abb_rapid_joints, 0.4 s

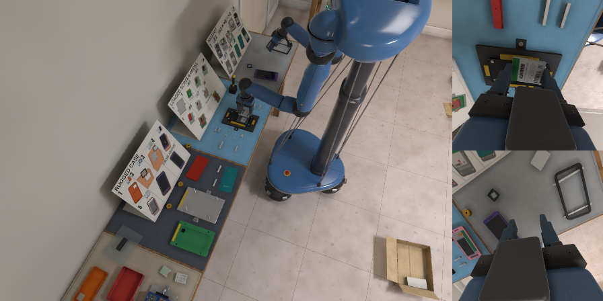R joints 20 -15 122 0 -86 -1, 399 -331 144, 34 -13 -93, -33 -95 1, 50. L joints -10 -3 99 1 -96 -85, 410 156 62, 0 -1 -100, -100 8 0, 63. Torso joints 791. Base. Camera 33 1256 1518, 22 -47 -85, -93 -37 -4
T_ROB_R: MoveAbsJ [19.8,-14.7,121.7,-0.2,-85.7,-0.9], vmax, fine, tool0;
T_ROB_R: g_MoveTo 49.6;
T_ROB_L: MoveAbsJ [-9.7,-3.4,99.0,0.8,-95.7,-84.8], vmax, fine, tool0;
T_ROB_L: g_MoveTo 62.9;
Set_torso [791.1];
Set_base [0.0,0.0,0.0];

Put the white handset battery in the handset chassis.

T_ROB_L: MoveAbsJ [-5.2,-3.5,96.0,0.1,-92.5,-84.8], vmax, fine, tool0;
T_ROB_L: g_MoveTo 56.0;
Set_base [0.0,-0.2,0.0];
